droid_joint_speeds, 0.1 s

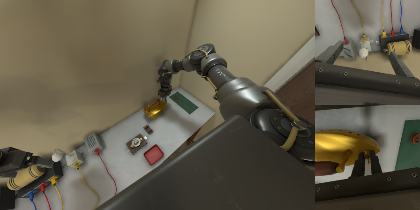R joints 86 33 -123 66 -55 10 -71, 592 -387 107, 0 0 -100, 31 -95 0, 14. L joints 115 50 -121 130 -72 6 151, 410 330 300, 0 0 -100, 26 97 0, 110. Torso joints 871. Base. Camera 116 -38 761, 54 -32 -78, -51 -86 0

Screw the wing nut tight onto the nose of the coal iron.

[-0.11, -0.05, 0.04, -0.12, 0.03, -0.01, 0.13, 1.00, 0.00, 0.01, 0.00, 0.00, 0.00, 0.00, -0.01, 0.00, 0.000, 0.000, 0.000, 0.00]
